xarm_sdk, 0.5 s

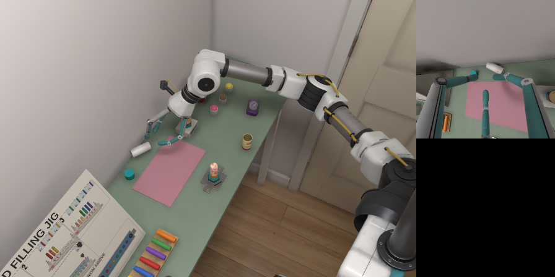R 758 -50 124, 39 44 -81, -30 -77 -56, 41, tips 0 -27 199, 23 14 199, -23 14 199. Base. Camera 164 471 1161, 35 -48 -81, -81 -59 0
arm.set_servo_cartesian([757.8, -50.5, 124.4, -145.1, -9.6, -28.0])
arm.set_gripper_position(198)
arm.move_thumb(0.0, -27.1, 199.4)
arm.move_index(22.9, 13.6, 199.5)
arm.move_middle(-23.0, 13.5, 199.5)
base.move(0.0, 0.0, 0.0)

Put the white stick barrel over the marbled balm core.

arm.set_servo_cartesian([771.7, -56.1, 115.5, -148.8, 12.2, -71.0])
arm.set_gripper_position(200)
arm.move_thumb(0.0, -26.8, 199.3)
arm.move_index(23.1, 13.8, 199.4)
arm.move_middle(-23.2, 13.8, 199.4)
base.move(0.1, -0.1, 0.0)
